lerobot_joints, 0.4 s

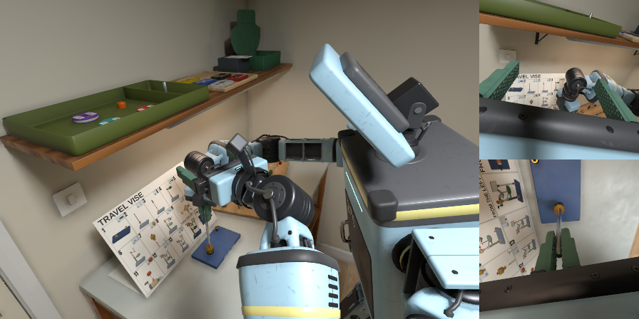R joints 93 19 -73 76 -103 102 157, 545 -105 189, 0 0 -100, -98 22 0, 9. L joints 95 52 -46 132 56 -53 -133, 450 104 526, 73 -67 -7, -68 -74 1, 110. Torso joints 496. Base. Camera 310 551 782, 14 -87 -48, -99 -15 -4
{"right_j1.pos": 93.4, "right_j2.pos": 19.0, "right_j3.pos": -72.7, "right_j4.pos": 75.8, "right_j5.pos": -102.5, "right_j6.pos": 101.5, "right_j7.pos": 156.8, "right_grip.pos": 8, "left_j1.pos": 94.7, "left_j2.pos": 52.1, "left_j3.pos": -46.5, "left_j4.pos": 132.4, "left_j5.pos": 56.0, "left_j6.pos": -52.7, "left_j7.pos": -132.8, "left_grip.pos": 100, "t1.pos": 495.5, "forward.pos": 0.0, "left.pos": 0.0, "turn_left.pos": 0.0}

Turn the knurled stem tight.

{"right_j1.pos": 93.4, "right_j2.pos": 18.8, "right_j3.pos": -72.6, "right_j4.pos": 75.8, "right_j5.pos": -102.6, "right_j6.pos": 101.6, "right_j7.pos": 158.0, "right_grip.pos": 0, "left_j1.pos": 94.6, "left_j2.pos": 52.2, "left_j3.pos": -46.5, "left_j4.pos": 132.4, "left_j5.pos": 56.0, "left_j6.pos": -52.7, "left_j7.pos": -132.8, "left_grip.pos": 100, "t1.pos": 495.5, "forward.pos": -0.1, "left.pos": 0.0, "turn_left.pos": 0.0}
